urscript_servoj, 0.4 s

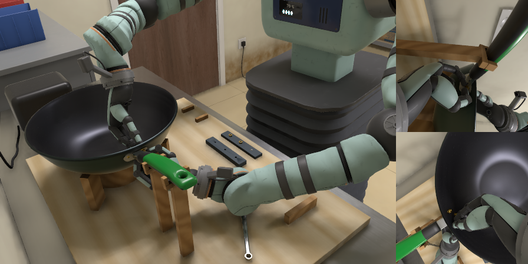R joints 72 36 -56 76 107 -82 154, 580 -18 1018, 3 89 -46, 24 -45 -86, 0, tips 13 33 106, 18 44 104, 3 48 104. L joints 50 28 -68 66 -116 -42 -23, 578 -4 1004, 12 -74 66, -86 26 45, 0, tips 16 -30 90, 20 -46 92, 6 -38 53. Torso joints 302. Base. Camera 831 485 1397, -52 -65 -56, -75 66 -7
servoj([1.2562, 0.6247, -0.9804, 1.3186, 1.8588, -1.4346, 2.6835]) # right
rq_move(254) # right
set_thumb([0.013, 0.033, 0.106]) # right
set_index([0.018, 0.044, 0.104]) # right
set_middle([0.003, 0.048, 0.104]) # right
servoj([0.8697, 0.4883, -1.1809, 1.1540, -2.0175, -0.7341, -0.4093]) # left
rq_move(255) # left
set_thumb([0.016, -0.030, 0.090]) # left
set_index([0.020, -0.046, 0.092]) # left
set_middle([0.006, -0.038, 0.053]) # left
set_torso([0.302])
set_base([0.000, 0.000, 0.0000])

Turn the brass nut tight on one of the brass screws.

servoj([1.2565, 0.6187, -0.9836, 1.3138, 1.8552, -1.4336, 2.6836]) # right
rq_move(251) # right
set_thumb([0.010, 0.032, 0.105]) # right
set_index([0.017, 0.043, 0.104]) # right
servoj([0.8706, 0.4965, -1.1765, 1.1675, -2.0139, -0.7247, -0.4151]) # left
rq_move(253) # left
set_thumb([0.015, -0.028, 0.090]) # left
set_index([0.021, -0.047, 0.092]) # left
set_base([0.000, 0.000, 0.0003])
